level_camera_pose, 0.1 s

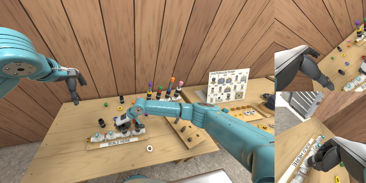R -88 572 273, 0 100 1, -100 0 -9, 32, tips 16 21 124, 21 68 125, 4 68 125. L -239 262 282, 0 100 0, 17 0 -98, 96, tips 15 12 123, 21 -106 124, 4 -106 125. Base. Camera 702, 0 68 73, 100 0 0
R478643318500600501400500491032t500500500i500500500m500500500 L440566320500600500517500402096t500500500i500500500m500500500 B500500500

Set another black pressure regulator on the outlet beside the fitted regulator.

R478644318500600501405500532017t501513498i499493499m500496499 L440566321500600500517500402096
